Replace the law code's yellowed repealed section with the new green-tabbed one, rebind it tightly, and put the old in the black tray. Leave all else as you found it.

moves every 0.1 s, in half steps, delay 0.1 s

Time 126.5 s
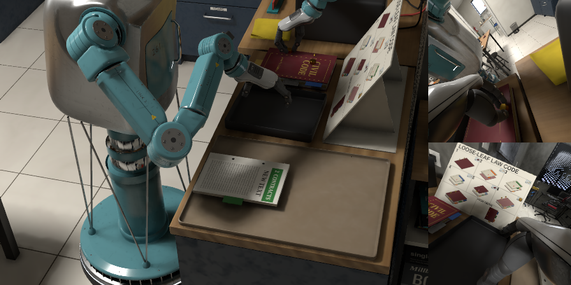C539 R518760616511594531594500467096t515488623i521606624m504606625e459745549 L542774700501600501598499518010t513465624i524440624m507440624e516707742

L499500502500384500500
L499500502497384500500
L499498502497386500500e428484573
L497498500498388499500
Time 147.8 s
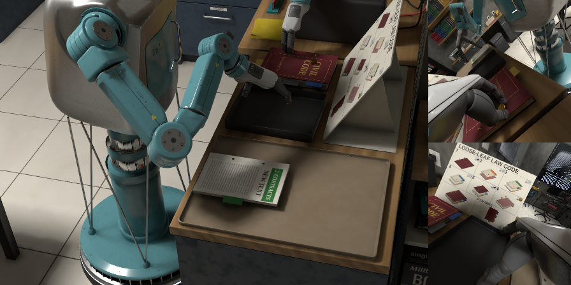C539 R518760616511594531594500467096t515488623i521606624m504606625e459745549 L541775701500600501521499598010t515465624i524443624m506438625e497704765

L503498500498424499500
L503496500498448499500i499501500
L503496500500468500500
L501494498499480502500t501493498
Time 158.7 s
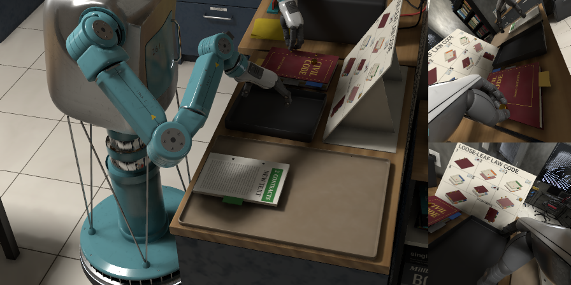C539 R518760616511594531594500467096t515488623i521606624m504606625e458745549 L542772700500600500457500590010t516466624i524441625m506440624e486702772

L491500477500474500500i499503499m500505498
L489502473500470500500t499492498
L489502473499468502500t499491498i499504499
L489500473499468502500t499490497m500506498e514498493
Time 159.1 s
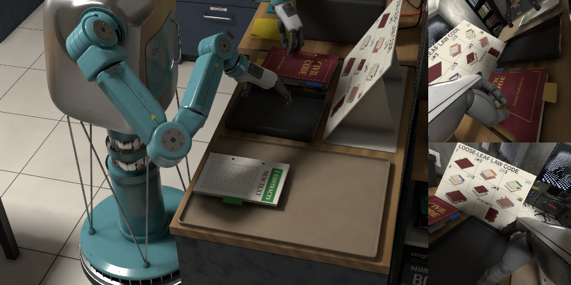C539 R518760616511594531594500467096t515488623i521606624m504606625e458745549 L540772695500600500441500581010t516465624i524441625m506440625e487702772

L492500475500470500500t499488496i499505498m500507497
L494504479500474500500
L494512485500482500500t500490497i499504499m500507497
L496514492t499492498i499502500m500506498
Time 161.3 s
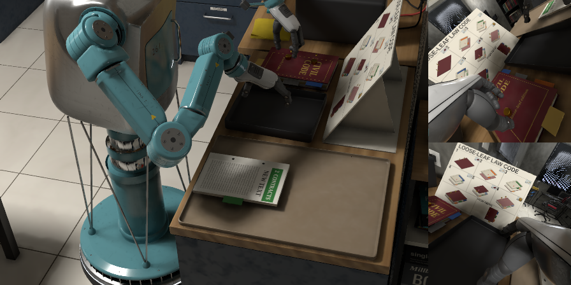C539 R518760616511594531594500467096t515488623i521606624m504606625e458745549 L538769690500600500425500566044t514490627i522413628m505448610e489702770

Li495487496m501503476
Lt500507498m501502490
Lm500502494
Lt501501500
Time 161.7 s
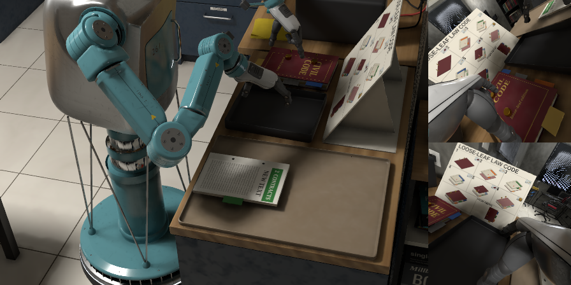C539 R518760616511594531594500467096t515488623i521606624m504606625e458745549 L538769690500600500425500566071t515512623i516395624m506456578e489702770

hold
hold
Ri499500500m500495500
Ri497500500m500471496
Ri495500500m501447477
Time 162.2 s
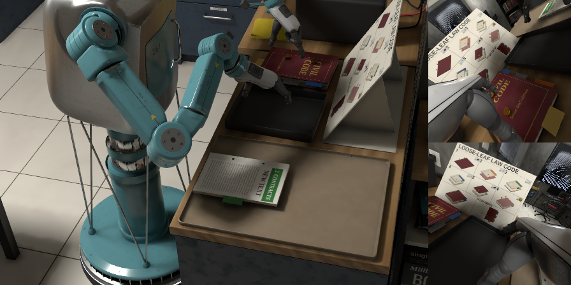C539 R518760616511594531594500467096t515488623i521606624m504603625e458745549 L538769690500600500425500566072t515512623i516395623m506457574e489702770

Ri495500500m502448460
Rm502469456
hold
Rm500499489
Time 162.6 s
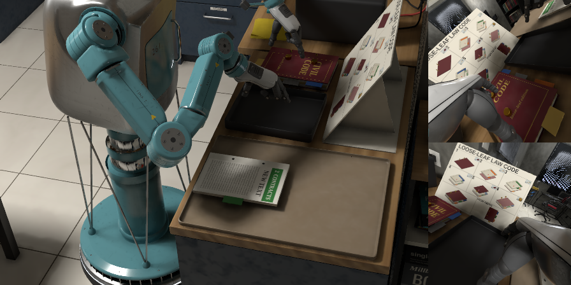C539 R518760616511594531594500467072t515488623i515605624m506544581e458745549 L538769690500600500425500566072t515512623i516395623m506457574e489702770

Rm500500496
hold
hold
R507504514t500503501i500496502 L505500504499494502500t500496501i500507502
R512506529t500505502i500493502 L511500509496490502500t499494501i499509502
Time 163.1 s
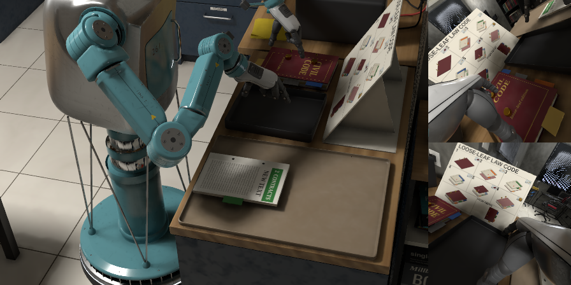C539 R518761616511594531594500467072t515488623i515605624m506544574e458745549 L538769690500600500424500565071t515512623i516395624m506457574e489702770

R514508536 L514500512496490502500
R516508537t500505501i500496500 L512500510496490502500t500494501i500506501
R516508537500502500500t500505500i500501499 L512498510496488502500i500504500
R517508538 L511498512499488502500t500495500i500504500
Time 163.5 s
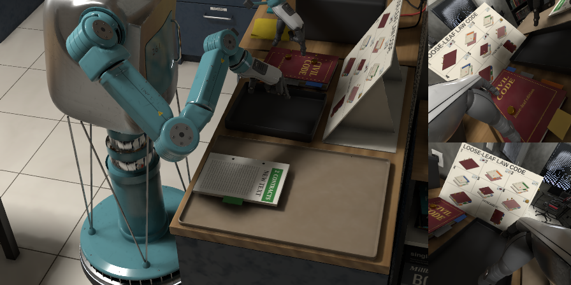C539 R522762624511594531594500467059t515494625i515594627m506544574e462746555 L541769692498600497419500559060t515505624i515405626m506457574e489702770

R517508538t500504499i500504498 L511500512499488502500t500497501i500499500
R516510537t500504500i500501498 L512500510496490502500t500503499i500499500m500500499
R517508535t500505500i500498498 L511500509496490502500t500504499i500502500m500499500
R517508538t500502500i500506498e520496530 L511500509496488502500t500497499i500504500
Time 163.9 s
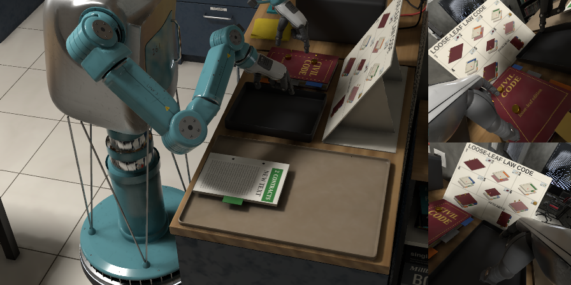C539 R525764632511594531594500466054t516500624i515593627m506544574e466747563 L543769694497600494415501552057t515503625i515406626m506457574e488702771

R517508538t500502500i500504499 L512500510496488502500t500490500i500504500m500500501
R517508538t500505500i500497500 L512500510496490502500t500490500i500504500
R516508537501502498500i500489500 L511500509499490502500t500492500i500504500
R516510537t500505500i500488500 L511500509499488502500t500498500i500504500
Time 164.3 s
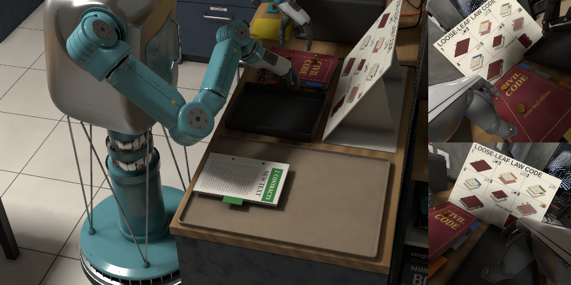C539 R529766640511594531594500466049t516504624i515593626m506544574e470746570 L546769696496600491411501545046t515495625i515411626m506456575e488702771

R516510537t500505500i500496500 L511500509496488502500t500498500i500504500
R516508534t500505500i500495500 L509500508496490502500t500498500i500504500
R514506533t500504500i500496500 L509500508496490502500i500504500
R514506533t500501500i500499500e514490530 L511502509499492502500t500498500i500503500
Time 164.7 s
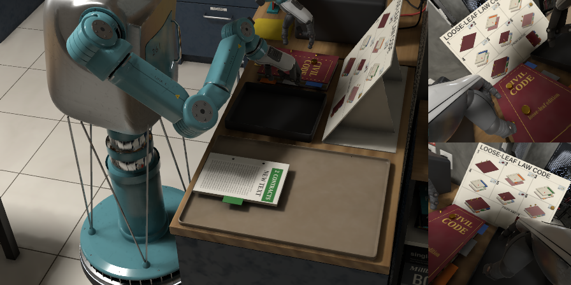C539 R533768648512594531594500465039t516510624i515584626m506544574e472746578 L548769698495599489407500538040t515492625i515416626m506456575e487702771

R518510541t500501500i500499500m500500499e524476528 L518504515t500498500i500502500
R523514548t500499500m500499500e531462531 L526508522500498500500t500498500
R521512546500502500500t499500500i500498500m500500499e530462530 L528510523t500497500
R516510537m500500499e522468526 L523510519t500501500i500501500m500500499
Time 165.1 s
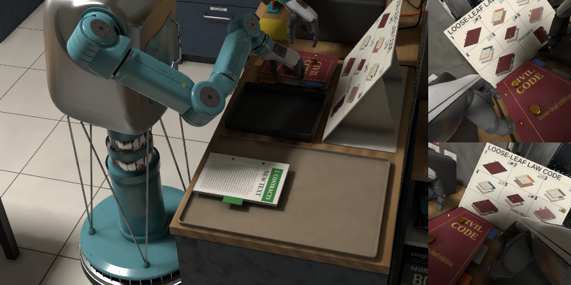C539 R537770657512594531594500465037t516511624i515582626m506544574e477742584 L552770702495599488406500534037t515490625i515419626m506456575e488702771

R509506521500500500500t500501500m500500501e511482515 L512506510t500501500i500502500
Ri500499500m500499500 L505502504t500501500i500501500
Rt500502500m500500501 Lt500499500
Rt500501500i500499500 Lm500500499
R500502500t500501500i499500500 L500502500
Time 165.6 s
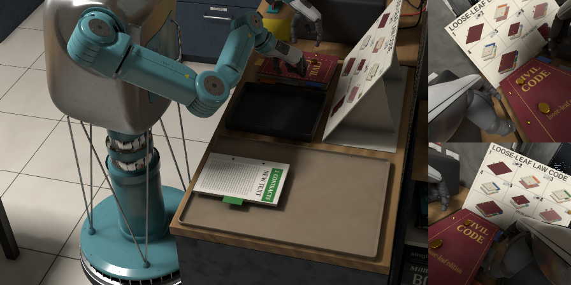C539 R539771660512594531594500465035t515512624i515580626m506543574e480737588 L555771704495599488406500535036t515490625i515420626m506456574e488702771

R498512499t500501500 L498512499t500501500m500500501
R497522500i500501500e502498494 L496522499t500498500i500499500
R500528500e506490492 L497528497
R502528501e508486494 L498528499
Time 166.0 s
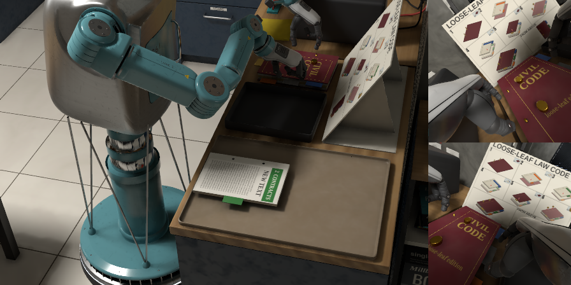C539 R538775661512594531594500465034t515513624i515581626m506544574e480737587 L554774703495599488406500535036t515489625i515420626m506456574e489703771

R503520505e507486501 L498520496
R504510508e506488505 L496512492
R504504511e505492509 L496504489
R502502510 L496502489
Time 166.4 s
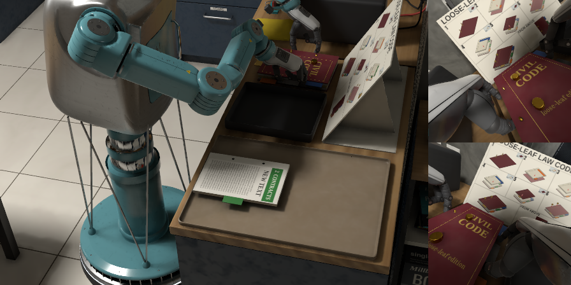C539 R539778662512594531594500465034t515513624i515581626m506544574e482735587 L554778702495599488406500534035t515487625i515419626m506456574e490704770

R502500507
R500498503 L500498494
R502492501 L498492496
R502484501t502500500i500499500 L498486496t503500500
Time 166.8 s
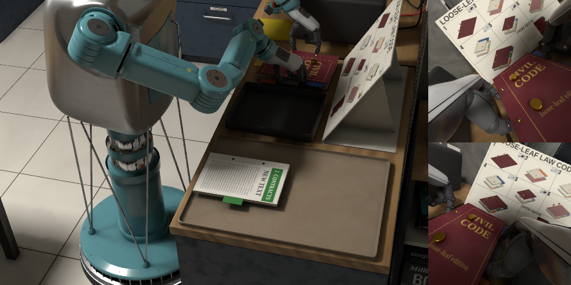C539 R539778663512594531594500465034t514513624i515581626m506544574e482734588 L554778701495599488406500534035t513487625i515419626m506456574e490705769

R500478503 L498478496
R499474502t503500500 L498472496t504500499
R499472502i501500500e510480498 L500470497
R500472503e511476496 L500474497
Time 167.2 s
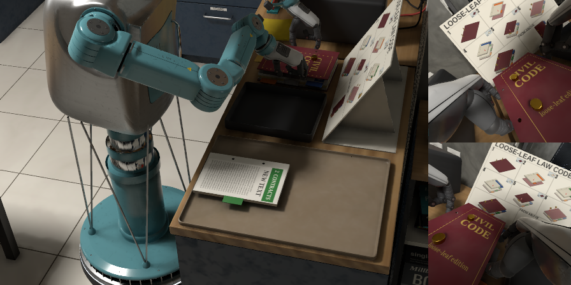C539 R539774662512594531594500465034t514513624i514581625m506544574e483733588 L553774701495599488406500534034t514487624i515419626m506456574e489704770

R500482503t504500501e507484498 L500484497t504500500i501501499
hold
hold
Rt504501500 Lt505500500
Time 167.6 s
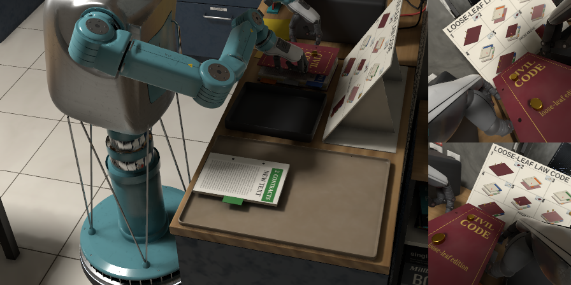C539 R539771662512594531594500465035t514512625i515581625m506544574e484729587 L553771701495599488406500534034t514487624i515420625m506456574e489703770

R499500502 L498498493t505500501
R492500485t505501500 L491498479i501501501
R483500467 L482498459
R474500444t505500500 L472498434e531500482
R465500426 L465498418e542506472
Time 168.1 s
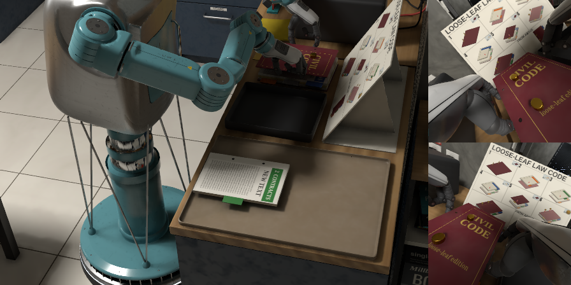C539 R538771659512594531594500465034t514513625i515581625m506544574e484730583 L552771698495599488406500534035t515488624i515420625m506456574e490703770

R462500418 L460498411i501500500e548512465
R460500417500498500500 L457500409i500499500
R460500417e467500412 L458500407t505499500
R459500416e460494414 L458500407497498500500
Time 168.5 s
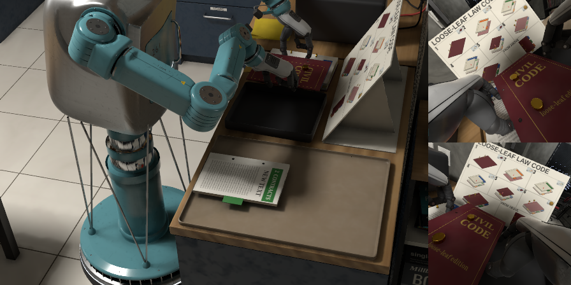C539 R530771642512594531594499465034t515513624i515581625m506544574e478732565 L544771681496599488406500534035t515488624i516420625m506456574e500705763

R459500416t505500500e454494415 L458500407
R459500416e447492417 L458500407t505499500
R460500417e442490420 L458500407500500500500
R460500417502498501500e435486422 L458498407
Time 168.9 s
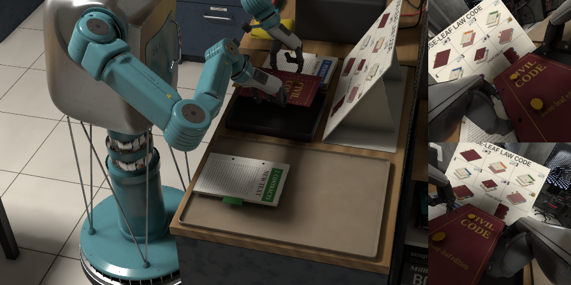C539 R521772623512594531594499465034t515513624i515581625m506544574e468731547 L535772662496599488406500534035t515488624i515419625m506456574e511710749

R459500416t505500500e428482424 L457498409
R460500417e423476430 L457500409
R461500422i501499499e421474439 L458500413
R464504431e425476450 L465502421500498500500
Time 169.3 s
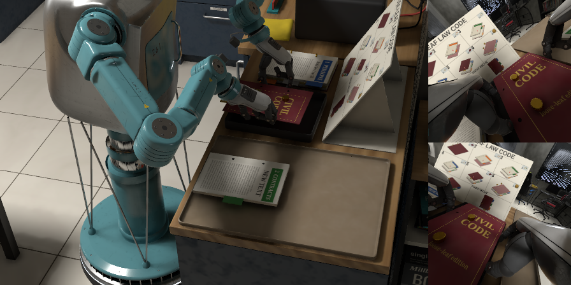C539 R512772605512594531594500466034t515513624i515581625m506544574e453727531 L526772644496599488406500534035t515487624i515419625m506456574e520715730

R475514453e445488469 L475514443
R487526476i501499500e468500486 L486526467t506499500
R495526493i501498500 L493526486
R499520502 L495520493
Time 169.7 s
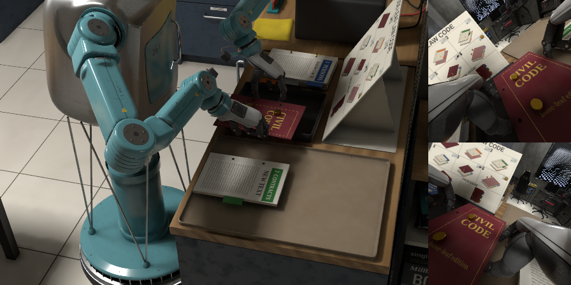C539 R507775593511594531594500466034t515513624i515581624m506544574e440724524 L521775633496599489406500533035t514487624i515419625m506456574e523719716

R499512504
hold
Ri501498501 L500500497
hold
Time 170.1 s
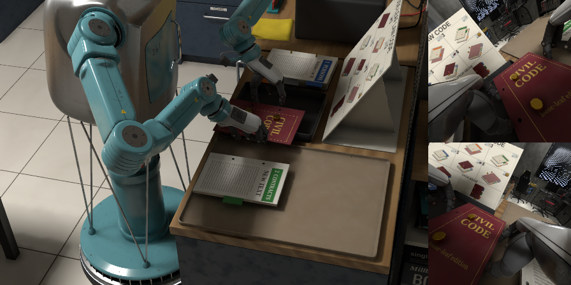C539 R506778593511594531594500466034t515513624i515580625m506544574e439725524 L521778632496599488406500533035t515487624i515419625m506456574e522721715

Rt504498500i500501501 Lt507500501i500498500
R500498500 L500498500
R498498496t504498500 L502498504t507500500
R497498495i501501500 L502500507t506500500
R497498495 L504500508
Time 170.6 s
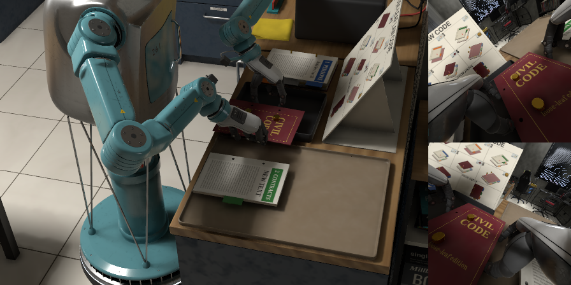C539 R506778592511594531594500466035t516512624i515581626m506544574e439725523 L521777633496599488406500533036t517488625i515418625m506456574e522721716

R498496496i500501500 L503494505t502500500
R500490497t501499501 L502488501t500501500
R500478497t499499501 L500478500t498501500
R500470500t498500500 L502470504t497501500
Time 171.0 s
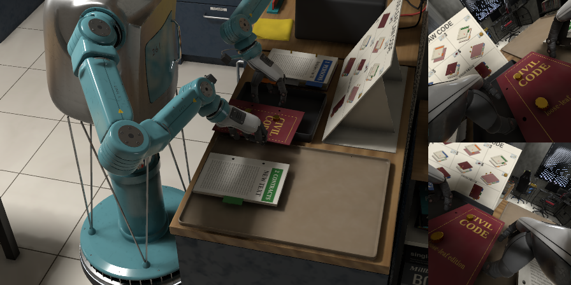C539 R506777592511594531594500466037t519510624i516582626m506544574e438724523 L521776634496599488406500533036t520488625i515417625m506456574e522720718

R504468511t497501500 L505468512t496500500
R511472525 L512474526
R524480549t498501500 L523480548e492474556
R533488572e582518548 L533488570t499501500e481470581
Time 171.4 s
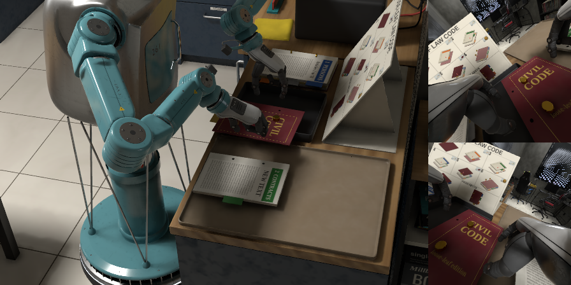C539 R507770594511594531594500466037t516511625i516582626m506544574e441722523 L522770636496599488406500533037t516489625i515417625m506456574e523717721

R540494586e592522562 L540494583t499500500i500501500m500500499e470474598
R542498590t500499500e590522573 L542498590t499499500m501500500e459476601
R541500592t500500499i500499500m500500499e581522581 L542500590500502500500m500500499e450476597
R542500593i499500500m500499500e574518586 L542500590m500500501e442476590
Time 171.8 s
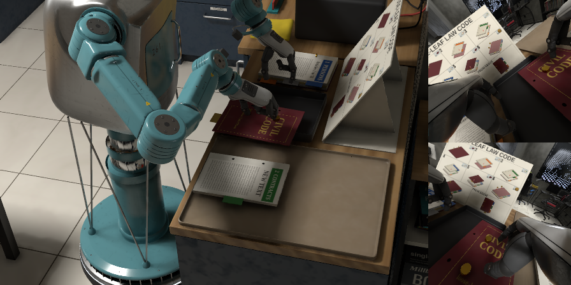C539 R515769611511594531594500466036t515511625i516582626m506544574e459727535 L530768653496599488406500533037t515489625i515418625m506456574e517711740

R542500593500502500500t500501500i500499500m500500499e566514589 L542500593i500501500m499500500e439478582
R543500591i500501500m500500501e557508590 L543500591e438478573
R542498593e552504591 L543500591i500501500m500500499e440478562
R541500592i500500499e543502591 L542500590m501500500
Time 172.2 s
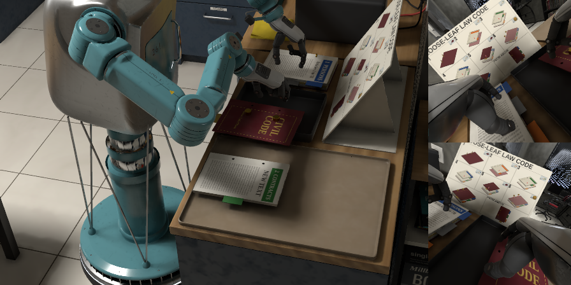C539 R525769631511594531594501465036t515511624i515582626m506543574e474730554 L540768672496599488406500534036t515488625i515419625m506456574e505707758

R540502589500502497500e535500589 L540502586500502500500i500501500
R538502582e527498586 L538504582i500501500m500500499
R533508572i500500501e518500575 L533510572i500501500
R529512561i500500501e511500564 L529512561i500499500m500500501
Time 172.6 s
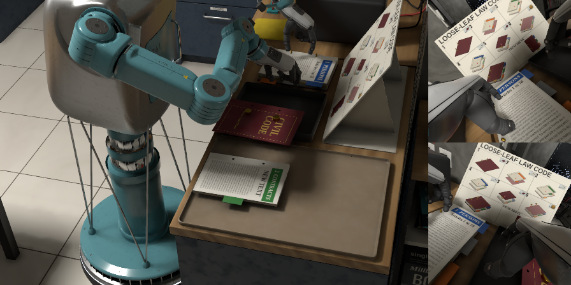C539 R533769649512594531593500464035t515512625i515582625m506543575e482730573 L549769691496599488406500535035t515488625i515420625m507456574e493703768

R524514549 L523514548i500499500m500500501
R517512535 L516512537
R509508521 L509508521
hold
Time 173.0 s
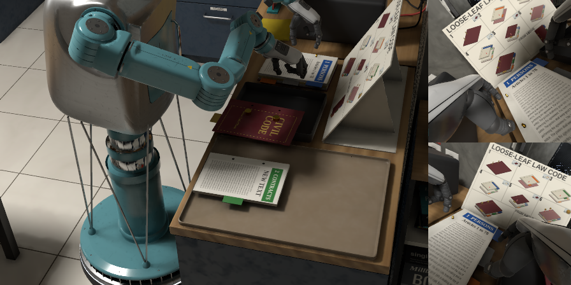C539 R539772660512594531593500464035t515512625i515582626m506543575e484730585 L554772702496599488406500535035t515488625i515419625m506456574e489702770

hold
hold
hold
R500512497 L498512499
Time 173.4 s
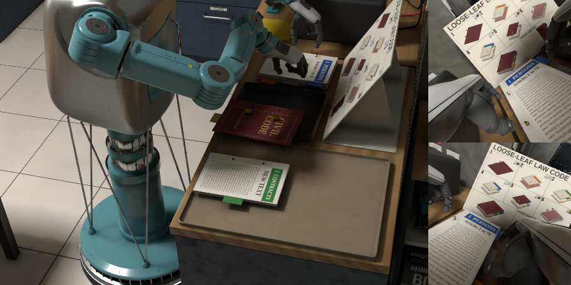C539 R539772661512594531593500464035t515512625i515582626m506543575e484730586 L554772703496599488406500535035t515488625i515419625m506456574e489702771

R498524496500498500500 L497524497
R498530499 L497530497
R500526503 L497528497
R502518507 L497520495500498500500
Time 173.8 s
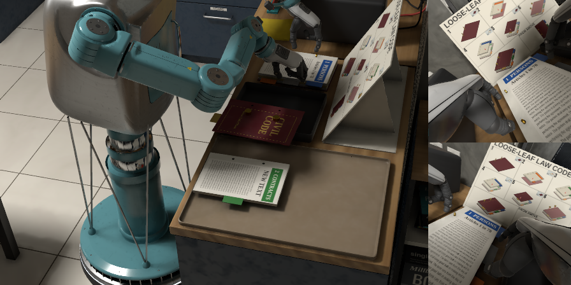C539 R539776661512594531594500465035t515512625i515582626m506543575e483732586 L554776702496599488406500535035t515488625i515419625m506456574e490703770

R502510510 L495510491
R504504511 L495502488
R505502509 L496500489t501499500
R503500505 L498500490
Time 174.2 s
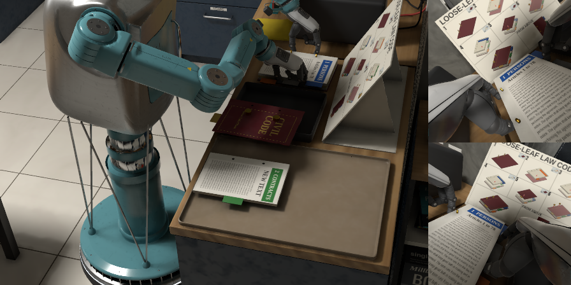C539 R539779663512594531594500465035t515512625i515582626m506543575e483733588 L553779701496599488406500534035t513488625i515419625m506456574e491704769

Lt503499500
R502494504 L498496493
R500488503t502500500 L498490493t505499499i501501500
R499484504 L498484493
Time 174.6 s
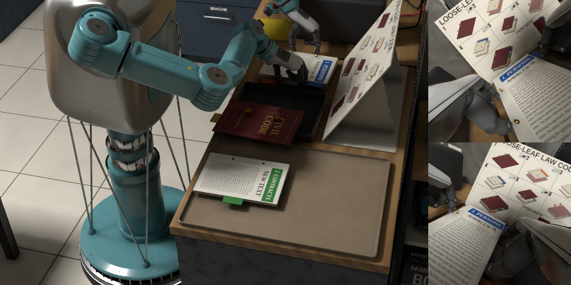C539 R540779663512594531594500465036t514511624i515581626m506543575e483733589 L553779701496599488406500533035t512487625i514419625m506456574e491704769

R499480504t503501500i501501500e507486501 L498480493t506500500
R499474504 L498474493i502501500
R499472504t504500500 L498472493t506500500
R499472504t504500500i501500499 L497474495t507499500
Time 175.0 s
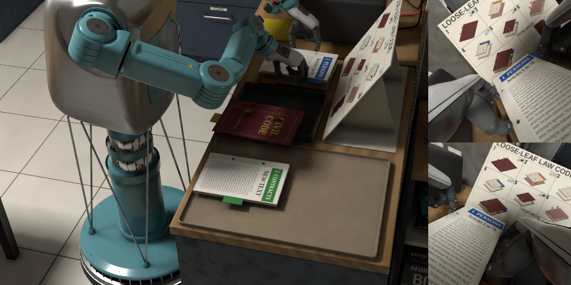C539 R540775663512594531594500465035t513512624i515582626m506543575e484731588 L553775700496599488406500534035t513487624i514419625m506456574e490704770

R500476506 L498478493
R500486506t505500500 L498486493
Ri501500500
Lt506499501
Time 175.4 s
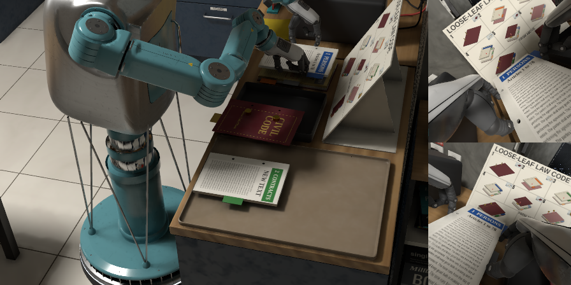C539 R540771663512595531594500465035t513512624i515582625m506543575e484729588 L553771700496599488406500534035t514488624i515419625m506456574e489703770

Rt506500500
R499496502i501499501 L498498490
R493496484t507499501i502499501 L492498472
R485498462 L483496449t506499500
R475498437e490504431 L472496424
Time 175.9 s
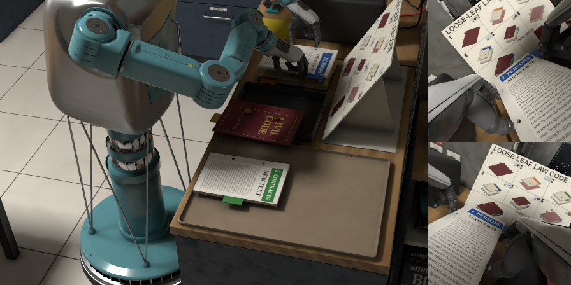C539 R539771660512595530594500465036t514512624i515582625m506543575e484729586 L552771698496599488406500534035t515488625i515419625m506456574e490703770

R468498420t507500500e484502413 L465498408t507499500
R466498414502498501500e476502407 L463498398
R465498411e469502406 L463498395
R465498411e462498408 L463496395497498500500e565516435
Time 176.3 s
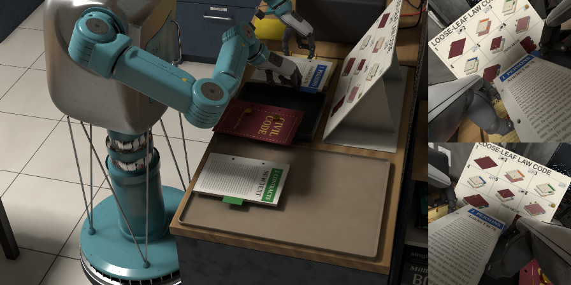C539 R532771642512594531594500466036t515512624i516582625m506543575e480730569 L545771680496599489406500534035t515488625i515419625m506456574e499706763

R465498411e455494410 L461496397t507498500
R465498411502498501500i501500500e448492412 L461496397
R465498411i500499500e444490414 L461498397
R465498411e437486416 L461498397i500500501
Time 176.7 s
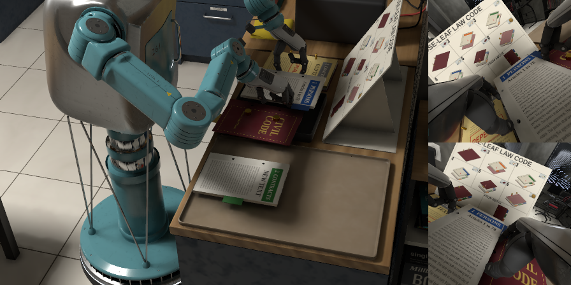C539 R525771622511595531594500466036t515512624i516582625m506543575e471729549 L538771660496599488406500533035t514487624i515419625m506456574e512709749

R467496412501498498500e431480421 L463498398499498502500
R467496412t507500500i501500500e424476426 L463496398
R465498411502498501500e417472430 L461496397t508498500
R465498411502498501500e412470437 L463498395498498499500
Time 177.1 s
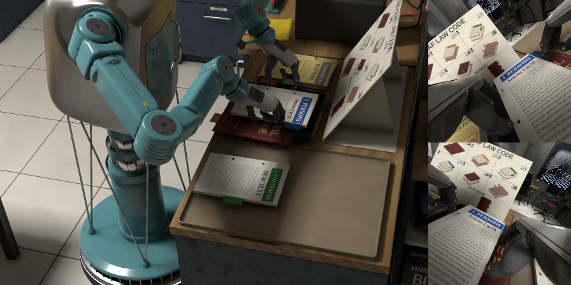C539 R517771602511595531594500467035t515512624i515582625m506543575e455725532 L530771640495599488405499532035t514487624i515419626m506456574e521714728

R465498411e409466444 L463498398i501500500
R464498412501498498500e407462453 L463496398
R464496412 L463496398
R465496411 L461496397t506499500i500500499
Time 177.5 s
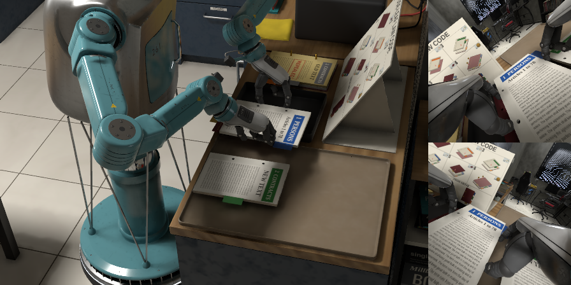C539 R510771581511595531595500468035t515512624i515582625m506543575e436718520 L523771619496599489405500531035t514487624i515419626m506456574e524717705

R467498412502498501500t507499501 L461496397497498500500t502498500i500501499e481508392
R466498414i501499501 L463496398t501499500m500500499e475502396
R466498414503498500500 L462498400e468502398
R467498412 L463498401498498499500e462502403
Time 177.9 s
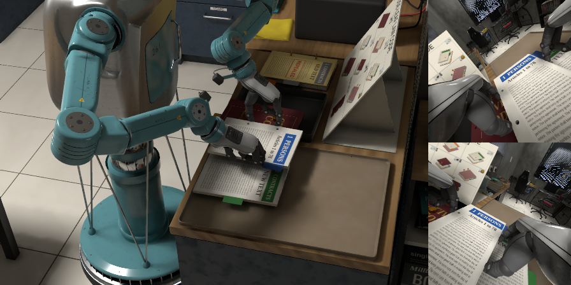C539 R502771561510595531595500468036t516512625i515582626m506543575e416709515 L515771599496599488405500531034t511487624i515419625m506456574e520719684

R469498416501498498500t503499500i501499500m500500499 L465498405m500500499
R476502433t500500499 L470502420e456514429
R482510450t499500499m500500498 L475508440e459524450
R486518467t499501500 L482516456e467522464
